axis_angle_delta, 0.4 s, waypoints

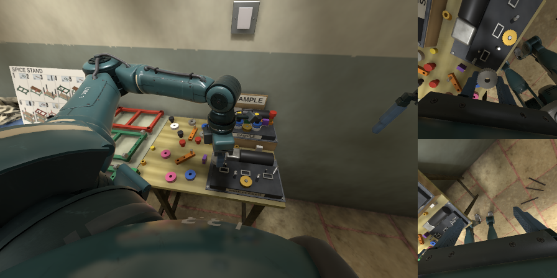R 547 -195 263, 0 0 -100, 0 -100 0, 110. L 336 181 135, 0 1 -100, -75 -66 0, 40. Base. Camera 97 48 477, 59 42 -69, 58 -81 0

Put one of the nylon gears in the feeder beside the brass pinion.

right position: 0.0 0.0 0.0
left position: 2.7 -5.4 -2.3; rotation: -0.85 -0.48 -0.21 0.4; gripper: 3.6
